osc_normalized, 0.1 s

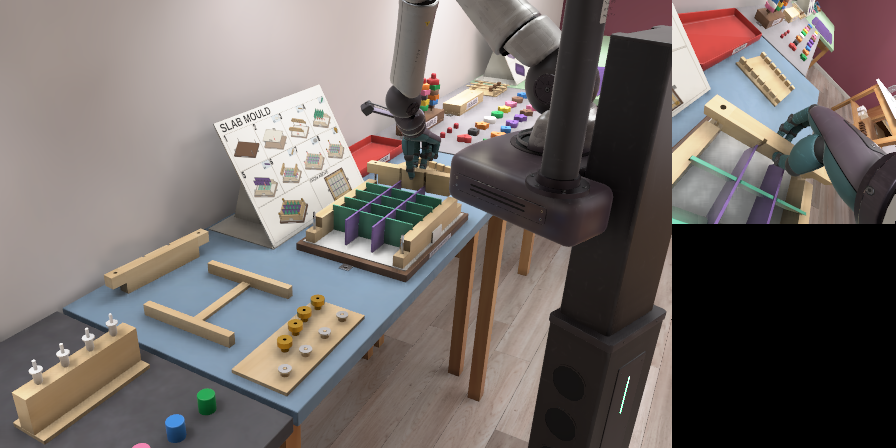R 498 -105 961, 0 -3 -100, 39 -92 2, 19, tips 15 30 124, 24 64 125, 6 64 125, -10 43 56, -22 42 51. Base. Camera -552 928 1524, 72 -54 -44, -60 -80 1

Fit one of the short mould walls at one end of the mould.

[-0.001, 0.001, -0.013, 0.000, 0.000, 0.000, 0.91, 0.000, 0.000, 0.000, 0.000, 0.000, 0.000, 0.000, 0.000, 0.000, 0.000, 0.000, 0.000, 0.000, 0.000, 0.000, 0.000, 0.000, 0.000]
